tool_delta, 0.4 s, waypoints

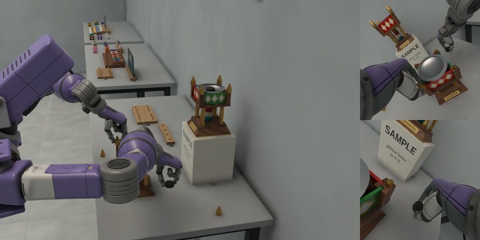R -21 738 1147, 0 100 0, 93 0 36, 15, tips 15 27 124, 16 68 125, 7 45 63, -10 44 55. L -223 646 1288, 1 100 0, -97 1 -23, 5, tips 13 -34 124, 16 -61 125, 7 -45 63, -10 -43 56. Base. Camera 833, 1 40 92, 100 -2 0

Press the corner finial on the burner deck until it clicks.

R500501501500500500485t502519495i503481494m500500500r500500500 L499500520499500500495t506466483i505532483m500500500r500501500 B500500500
